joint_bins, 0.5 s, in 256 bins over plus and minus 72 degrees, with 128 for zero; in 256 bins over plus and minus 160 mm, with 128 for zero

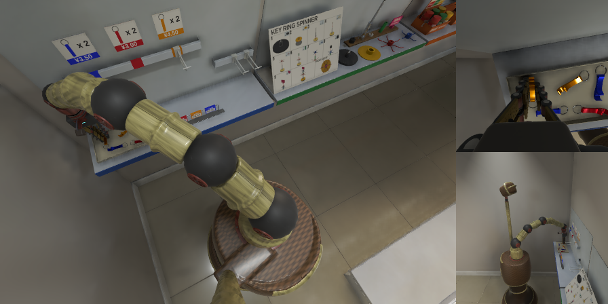R joints -24 51 16 54 -3 57 44, 758 309 23, 5 -2 -100, -32 -95 0, 12. Torso joints 154. Base. Camera 30 157 825, 35 -28 -89, -61 -79 1

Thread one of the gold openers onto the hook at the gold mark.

128 126 128 129 128 129 128 0 128 128 128 128
